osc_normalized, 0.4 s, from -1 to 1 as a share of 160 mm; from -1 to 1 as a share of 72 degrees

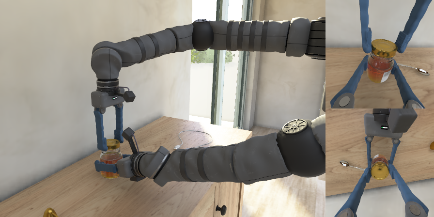R 657 -338 111, 0 0 -100, 68 73 0, 56. L 661 -343 39, 51 -80 -31, -84 -53 0, 65. Camera 649 480 445, -18 -95 -27, -98 18 0

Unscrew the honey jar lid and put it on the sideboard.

[-0.287, -0.024, 0.126, -0.003, 0.000, -0.177, 0.28, 0.000, -0.001, 0.000, 0.000, 0.000, 0.000, 0.13]
